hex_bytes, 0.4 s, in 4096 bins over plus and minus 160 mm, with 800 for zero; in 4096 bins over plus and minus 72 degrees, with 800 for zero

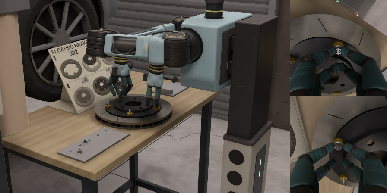R -112 629 1757, -6 99 -9, 85 0 -52, 17, tips 18 -16 130, 19 17 131, -19 14 130, -19 -13 129. L 31 629 1636, -10 99 1, -8 0 -100, 6, tips 19 11 130, 19 -12 130, -19 -4 128, -19 6 128. Base. Camera 1546, 0 35 94, 100 0 0

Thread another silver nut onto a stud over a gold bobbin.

8498A67F87748032CDD588007F37FE8008008008008008008007F48028447587FC8897FFD35FFF800800800800800800800800800800800800800800800
